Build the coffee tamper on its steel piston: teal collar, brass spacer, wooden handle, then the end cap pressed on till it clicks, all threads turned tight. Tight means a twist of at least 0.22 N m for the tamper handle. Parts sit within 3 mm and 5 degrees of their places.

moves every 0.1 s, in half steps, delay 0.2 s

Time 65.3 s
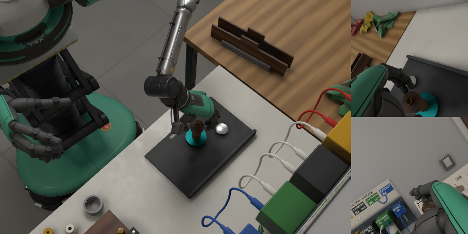C561 R446679345599511498502467406096t515488623i521606624m504606625r487607622l472604602e357757358 L515759384494600496408493461046t515484624i523423625m506423626r490460566l479461560e507692458

L498500501502414500500e473496444
L498496501500434500500e479492462
L498496501500460500500
hold
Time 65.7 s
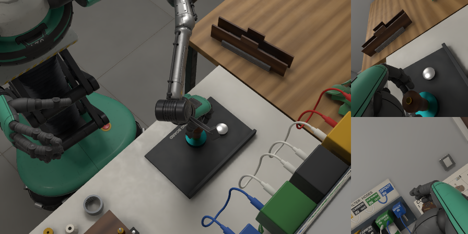C561 R446679345599511498502467406096t515488623i521606624m504606625r487607622l472604602e357756358 L515759384497600494450493413046t515484624i523423625m506423626r490460566l479461560e502692447

hold
hold
Lt500499500m500501500
Lt500494500i500506500m500507500
Lt500488500i500511500m500512500
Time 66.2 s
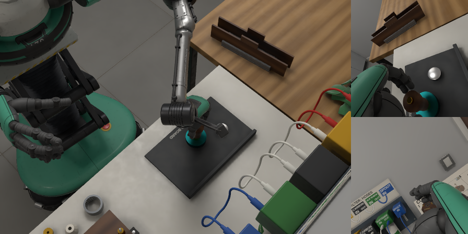C561 R446679345599511498502467406096t515488623i521606624m504606625r487607622l472604602e357757358 L514759384497600494456493410046t515484624i523423625m506423626r490460566l479461560e502692446

Lt500498500i500502500m500501499
Lt501492498i500502499m500503498r500500499l500500499
Lt502480495i499507498m500508496r500500497l501500497
Lt503470490i499514496m500514495
L500502500r500500497l501499497
